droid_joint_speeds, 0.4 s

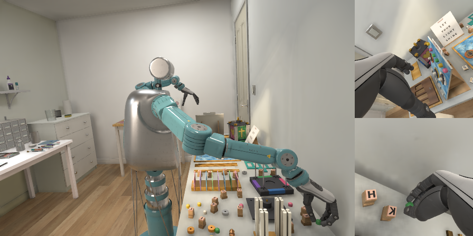R joints 29 74 -30 63 63 -43 29, 459 -692 44, -1 0 -100, 78 -62 -1, 9, tips 15 34 125, 22 59 126, 4 59 125. L joints 61 113 -32 129 105 -63 17, 360 400 333, 0 0 -100, -99 17 0, 96, tips 15 12 123, 21 -106 124, 4 -106 125. Torso joints 296. Base. Camera -67 -1191 507, 19 97 -17, 98 -21 -8

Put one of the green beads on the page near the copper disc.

[-0.05, 0.11, 0.02, 0.19, -0.02, -0.06, 0.16, 1.00, 0.000, 0.000, 0.000, 0.000, 0.000, 0.000, 0.000, 0.000, 0.000, 0.01, 0.01, -0.01, 0.00, 0.00, 0.00, -0.01, 0.00, 0.000, 0.000, 0.000, 0.000, 0.000, 0.000, 0.000, 0.000, 0.000, 0.000, 0.000, 0.000, 0.000]
